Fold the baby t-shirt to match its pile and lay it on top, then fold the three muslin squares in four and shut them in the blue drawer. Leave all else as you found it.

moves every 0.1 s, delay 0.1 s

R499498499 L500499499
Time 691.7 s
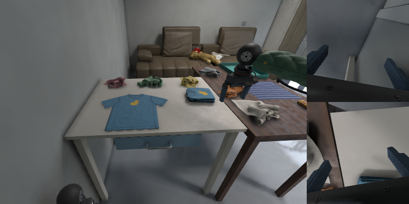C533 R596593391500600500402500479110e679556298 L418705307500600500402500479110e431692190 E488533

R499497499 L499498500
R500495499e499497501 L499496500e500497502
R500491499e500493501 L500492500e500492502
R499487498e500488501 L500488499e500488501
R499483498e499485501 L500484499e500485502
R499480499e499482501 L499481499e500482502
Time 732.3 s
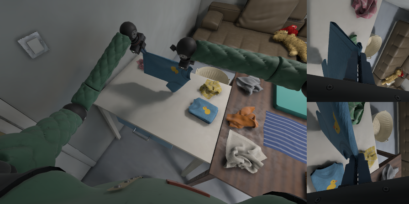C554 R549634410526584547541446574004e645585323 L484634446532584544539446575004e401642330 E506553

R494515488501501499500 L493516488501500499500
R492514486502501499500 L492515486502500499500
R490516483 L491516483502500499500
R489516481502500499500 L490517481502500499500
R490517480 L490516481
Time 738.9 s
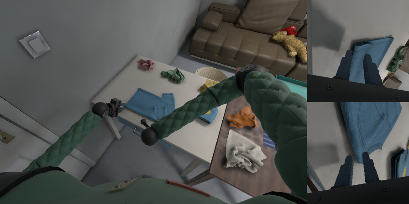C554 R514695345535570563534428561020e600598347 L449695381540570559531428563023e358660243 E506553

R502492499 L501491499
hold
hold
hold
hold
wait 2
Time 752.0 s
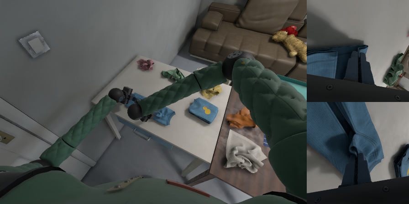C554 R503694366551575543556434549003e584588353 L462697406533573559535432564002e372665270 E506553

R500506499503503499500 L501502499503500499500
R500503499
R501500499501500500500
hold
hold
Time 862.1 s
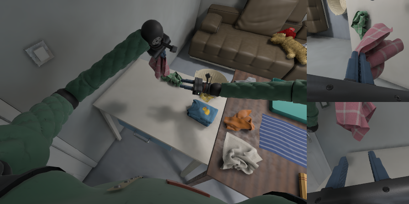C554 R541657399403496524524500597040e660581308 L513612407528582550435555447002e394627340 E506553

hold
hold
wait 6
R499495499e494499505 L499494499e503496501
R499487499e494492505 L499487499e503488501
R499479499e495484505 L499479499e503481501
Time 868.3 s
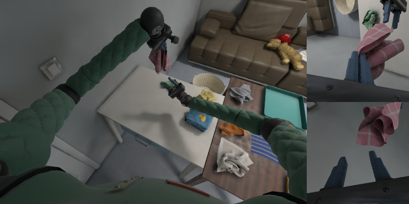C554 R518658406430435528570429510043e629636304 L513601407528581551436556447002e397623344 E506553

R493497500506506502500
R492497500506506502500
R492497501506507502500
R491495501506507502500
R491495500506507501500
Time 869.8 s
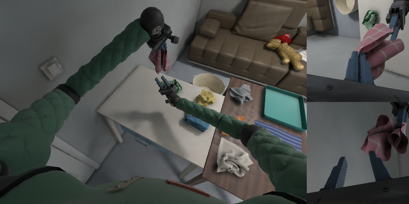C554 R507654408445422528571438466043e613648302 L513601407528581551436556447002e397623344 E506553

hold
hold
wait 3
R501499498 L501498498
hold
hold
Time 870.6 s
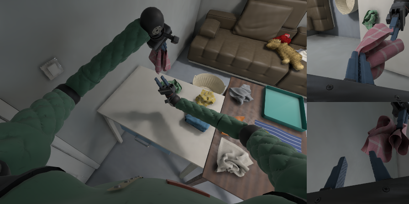C554 R507653408445421528570438465043e613648303 L513601407528581551436556447002e397623344 E506553

L500499499
hold
hold
hold
hold
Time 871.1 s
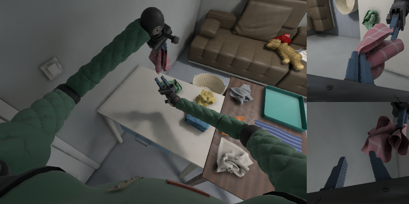C554 R507653408445421528570438465043e613648302 L513601407528581551436556447002e397623344 E506553

R500496499
R501493499501500500493
R501490499
R501488499500500500490
R501486499
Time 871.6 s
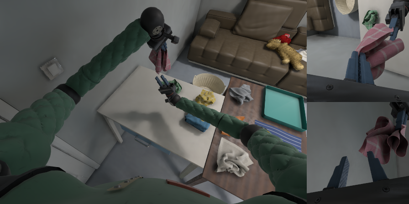C554 R507650408445421527570439464033e614647303 L513601407528581551436556447002e397623344 E506553

R501486499
R501487499
R501488498
R501487498
R501488499
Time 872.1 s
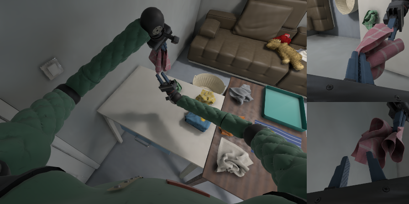C554 R508644408445421528570438465033e617646302 L513601407528581551436556447002e397623344 E506553

R501488499
R501489498
R501492498
R500494498
hold
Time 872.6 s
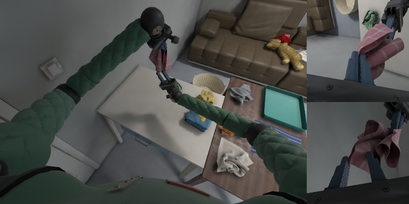C554 R508640408445421528570438465033e619645302 L513601407528581551436556447002e397623344 E506553

hold
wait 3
R500498499
hold
hold
hold
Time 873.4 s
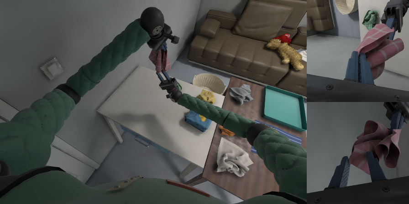C554 R508640408445421528570438465033e619644302 L513601407528581551436556447002e397623344 E506553

hold
hold
R500499499500500500490
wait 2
R499498498500500500492
hold
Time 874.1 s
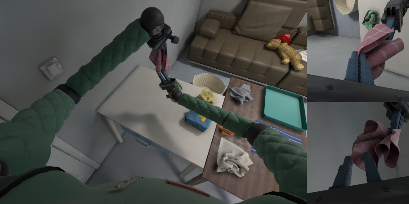C554 R508640408445421528570438465020e619645302 L513601407528581551436556447002e397623344 E506553

R500498499500500500503
R500499499500500500490
R500499499500500500490
R500499498500500500490
R500498499
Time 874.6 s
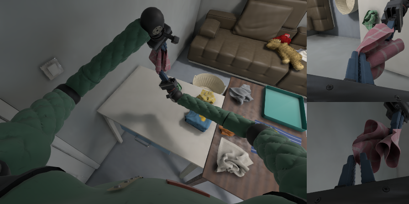C554 R508640408445421528570438465009e619645302 L513601407528581551436556447002e397623344 E506553

hold
R499498499501500500494
R499498498501500500494
R500498498500500500494
hold
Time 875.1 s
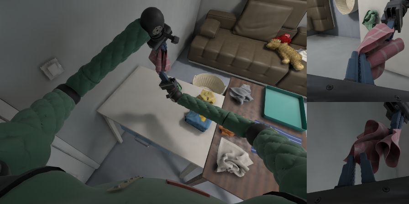C554 R508640408445421527571439464008e619645302 L513601407528581551436556447002e397623344 E506553

R500499499
hold
hold
hold
hold
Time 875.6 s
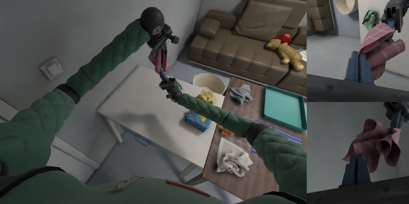C554 R508640408445421528571439465002e619645302 L513601407528581551436556447002e397623344 E506553

hold
hold
hold
hold
hold
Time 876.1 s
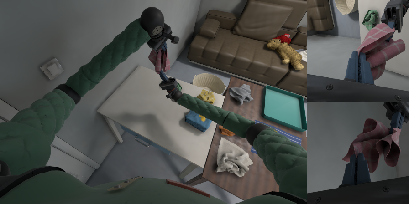C554 R508640408445421528571439465002e619645302 L513601407528581551436556447002e397623344 E506553

hold
hold
hold
hold
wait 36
R500498498499500499500
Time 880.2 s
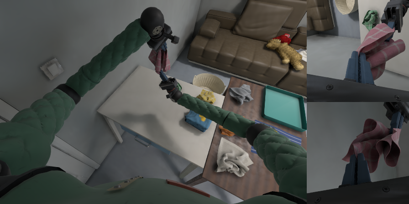C554 R508640408445421528571439465002e619645302 L513601407528581551436556447002e397623344 E506553

R501497498
R503497497498499498500 L499499499
R504496496496497497500 L499500499
R505495496494497496500 L498501499
R506494496493496496500 L498501499
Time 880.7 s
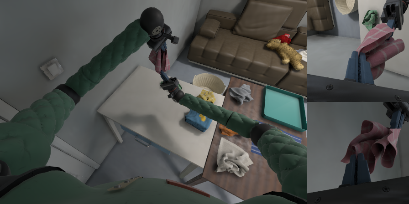C554 R510639407441425531569434471002e625642301 L513602407528581551436556447002e396624344 E506553

R507494495492496496500 L498501500
R508493494492496495500 L498501500501500500500
R508493493491495494500 L497501500
R510491493489495494500 L496502500
R510491493488496494500 L496502501
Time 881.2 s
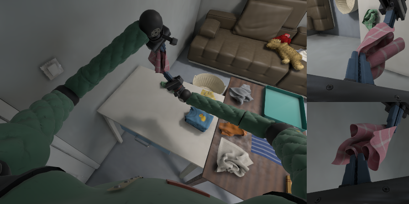C554 R514635405432437537564424488002e637634298 L512604407528581552436556448002e395624343 E506553

R509492493488496494500 L496502501
R510491493488496494500 L496502501501500499500
R510490493487496494500 L496503500
R510491492486497494500 L495503500
R510491492487497494500 L495502500
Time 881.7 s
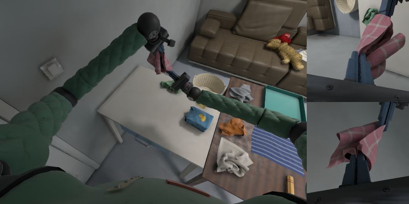C554 R520632402423455546556418511002e651623293 L510606409529580553436557448002e393626341 E506553

R510491493487498494500 L496502501501500500500
R509491493487498494500 L496502501e496499499
R509491493487499495500 L496503501
R508492494488499496500 L495502500
R507493494488500496500 L496502500
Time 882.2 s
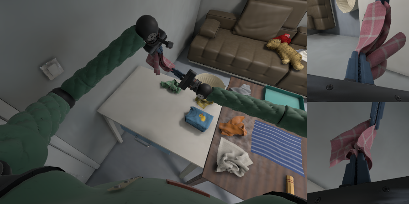C554 R525628399419472552548418531002e660613289 L508608410529580553436558449002e390625340 E506553

R507492494489500496500 L496501500501500499500
R506493494491500496500 L496501500
R505494495492501497500 L496501499
R504495496493501498500 L497501500
R503495496494501498500 L498501500
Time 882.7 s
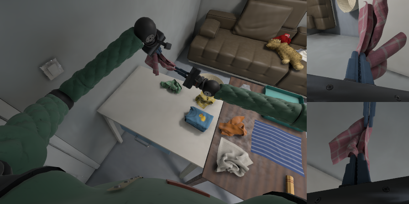C554 R529625397418488556543422546002e667605284 L507609410530579554437558449002e389627339 E506553

R502495497496500499500
R500497498498500499500 L498499499
R499498498
R498499498
hold
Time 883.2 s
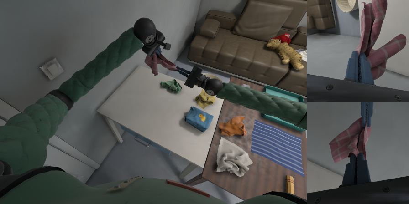C554 R530625396418491557542423549002e669604283 L507609411530579554437558449002e388627339 E506553

hold
hold
hold
R497498498 L498499498
hold
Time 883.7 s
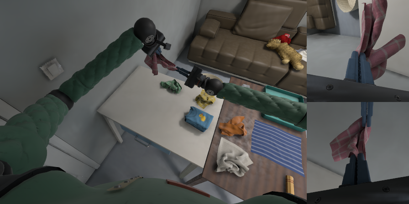C554 R530625396418491557542423549002e668604283 L507610410530579554437558449002e388627339 E506553

hold
L498498499
R498499499
hold
hold
hold
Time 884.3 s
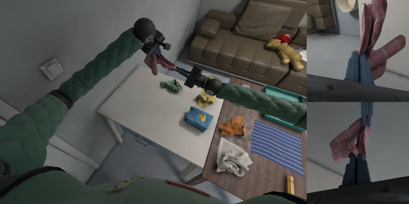C554 R530625396418491557542423549002e668604284 L506610410530579554437558449002e388627338 E506553

hold
L499498499500500500538
hold
hold
hold
hold
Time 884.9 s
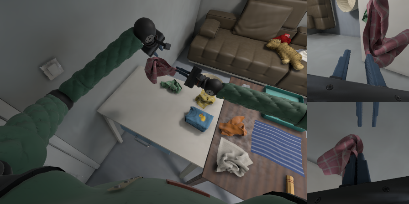C554 R530625396418491557542423549002e668604284 L506609411529579554437558449040e388627339 E506553

hold
hold
hold
hold
hold
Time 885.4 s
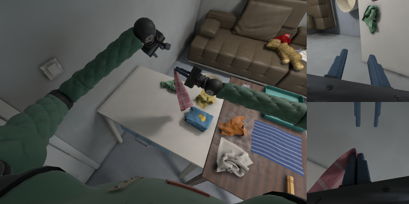C554 R530625396418491557542423549002e668604284 L506609411529579554437558449040e388627339 E506553

R498498498499500500500
L498498498
R498498499499501499500 L497498496
R499498498498501499500 L496497494501500499500
R499497498496500498500 L496496493502500499500
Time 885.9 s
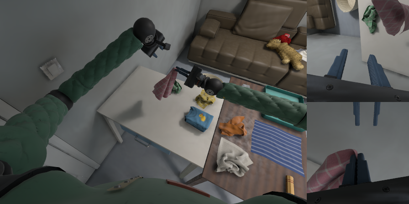C554 R530624396418493557542424550002e668604283 L506609410530579554437558449040e388627338 E506553

R499497498495500497500 L495494492
R499497498494501497500 L494493491502500499500
R499498497492501496500 L493494490
R499496497491501495500 L493494489502500499500
R499496497491501495500 L494493489
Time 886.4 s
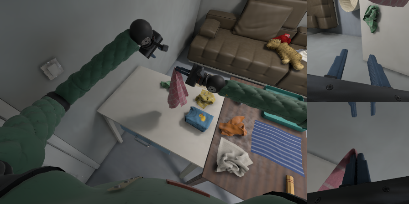C554 R530624396419506558537429559002e670603282 L503607405531576557438561451040e384628336 E506553

R499496497490501495500 L494494490502500499500
R499496497489502494500 L495495491
R498496497489503494500e495509503 L495496492501500499500
R498496497489503494500e494507505 L495497494e496499499
R499494497488503493500 L496497495
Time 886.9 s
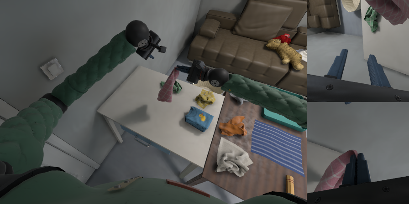C554 R531622395422523559534437570002e669605280 L501605402532575558439563453040e382628335 E506553

R500495497488504493500
R500496497488504493500 L498499497
R500496497488504493500
R500495498488505493500 L498498498
R500495497488506492500
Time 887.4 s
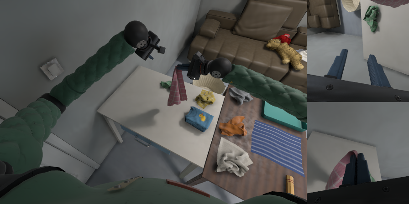C554 R532621394432547556532451581002e668604285 L501605401532575558439563453040e381627334 E506553

R500495497488506492500 L498498498
R500495497489506493500
R499496497489505493500 L498499497
R500495497490506493500
R500495498490506493500
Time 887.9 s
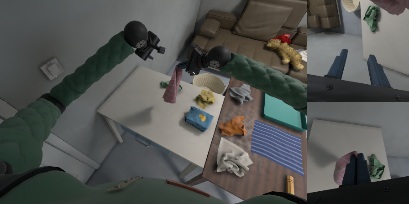C554 R532619394443565551535463586002e666601291 L501605400532575558439563453040e380627334 E506553

R500496497491506493500
R500496498492506493500
R500496498493505494500 L499498498
R499496498494505495500
R499497497494505495500
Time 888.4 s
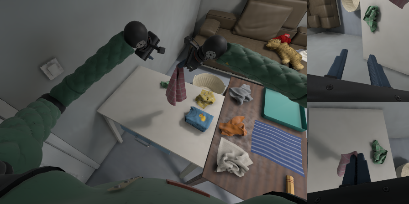C554 R533618393457578546541471587002e662597300 L501604400532575558439563453040e380628333 E506553

R500497498495504495500e492493515
R500497498496503496500
R499497498497503497500
R499498498497502498500
L499499498
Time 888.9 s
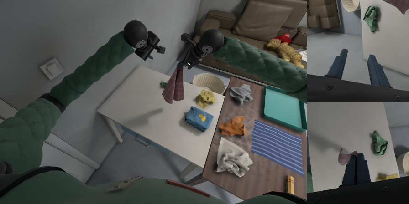C554 R533617392465584542545475586002e659593305 L501604400532575558439563453040e381627334 E506553

hold
hold
hold
hold
hold
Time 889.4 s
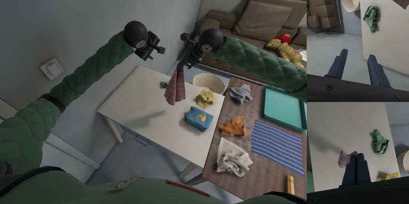C554 R534617392466584541545476586002e659593306 L501604399532575558439563453040e381627334 E506553

R500498499
hold
hold
R499499499
hold
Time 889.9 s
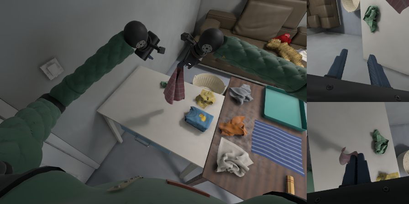C554 R534617392466584541545476586002e659593306 L501604399532575558439563453040e381627334 E506553

hold
hold
hold
hold
hold
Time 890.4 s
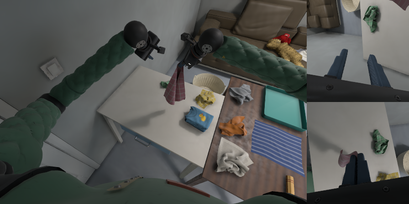C554 R534617392466584541545476586002e659593306 L501604399532575558439563453040e381627334 E506553

hold
hold
hold
hold
hold
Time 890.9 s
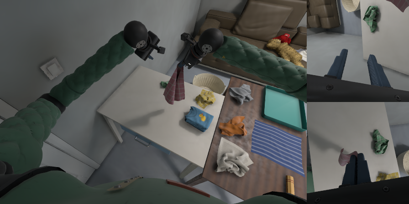C554 R534617392466584541545476586002e659593306 L501604399532575558439563453040e381627334 E506553

hold
hold
hold
hold
hold
hold
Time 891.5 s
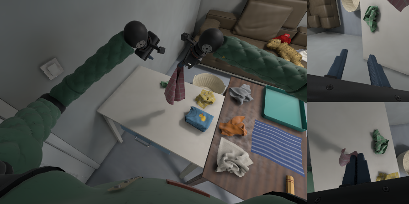C554 R534617392466584541545476586002e659593306 L501604399532575558439563453040e381627334 E506553

hold
hold
hold
hold
hold
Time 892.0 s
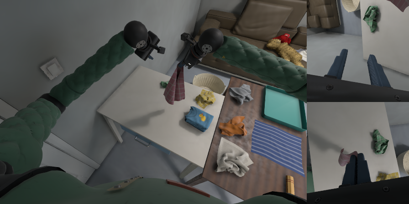C554 R534617392466584541545476586002e659593306 L501604399532575558439563453040e381627334 E506553

hold
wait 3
R499498499
R499498500 B499499501
R498498502500501499500 B497498501
R498498503 L499498498 B495497502
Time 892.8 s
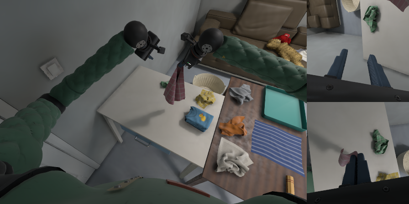C554 R534617393466584541545476586002e659593306 L501604399532575558439563452040e381627333 E506553

R499498504 L499498498501500500500 B494496502
R499498505 B493495503
R499498506500501500500 L500498498 B491494503
R498499508 B490493504
R498499510 B489492504
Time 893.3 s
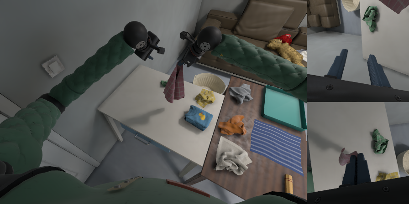C554 R534617396467585541546476586002e657593308 L500604399532574559439564453040e380627333 E506553

R498498511501501500500 B489492504
R498498511 B488491504
R498499511500501500500 B487491505
R498499511500501500500 B486490506
R498498511 B487491505
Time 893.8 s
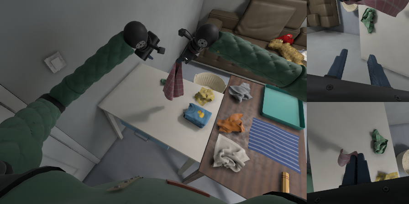C554 R533617403467585542547476585002e654593311 L500604399532574559439563453040e380627332 E506553

R498498512500501500500 B486490505
R498498512500502500500 B486490505
R498498511 B487491505
R498499511 B488492505
R498499510500501500500 B488492504
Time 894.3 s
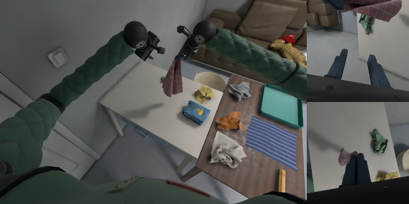C554 R532617410468585543549476584002e651593315 L500604399532574559439564453040e380627333 E506553

R498499510 B489492504
R498498508 B490493504
R499498506 B492494503
R499498505500501500500 B493495502
R499498505 B494496502
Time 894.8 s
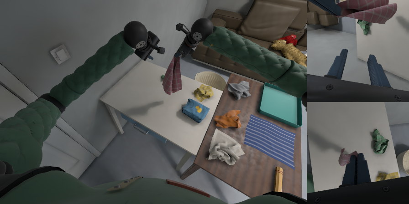C554 R532617415469585543550476583002e648593317 L500604399532574559439564453040e380627333 E506553

R498498504 B495497502
B497498501
hold
hold
hold
